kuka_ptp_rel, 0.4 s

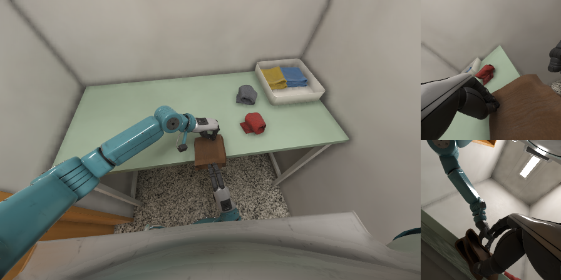R joints 3 17 -71 76 -128 -80 132, 327 -30 808, 96 21 -19, 18 5 98, 70, tips 15 4 124, 21 90 125, 4 89 126. L joints 49 19 -63 88 61 -47 -21, 474 -43 825, 7 -19 -98, -31 93 -21, 0, tips 12 -45 122, 21 -46 124, 5 -50 126. Torso joints 309. Base. Head -5 58. Camera 136 -6 1350, 53 -5 -85, -9 -100 0

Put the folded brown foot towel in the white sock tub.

L: PTP_REL {A1 0.28, A2 -0.19, A3 0.09, A4 -0.89, A5 0.72, A6 0.13, A7 -0.85}
